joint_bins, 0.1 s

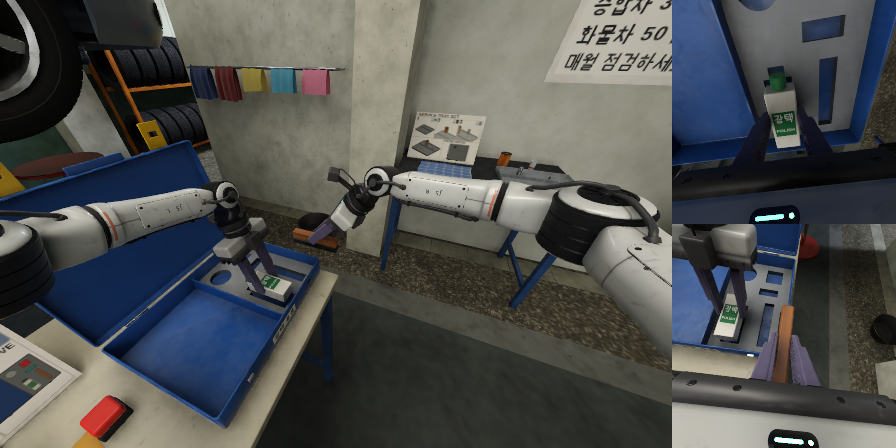R joints 89 25 -97 69 -73 45 -24, 649 -18 156, 32 56 -76, 88 -48 1, 21. L joints 90 18 -109 51 -63 76 -91, 577 124 70, -13 -22 -97, 87 -49 0, 44. Torso joints 373. Base. Camera 157 -12 557, 80 -11 -59, -13 -99 0

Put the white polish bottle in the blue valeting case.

128 128 128 128 128 128 128 0 127 129 128 128 127 127 127 70 128 128 128 128
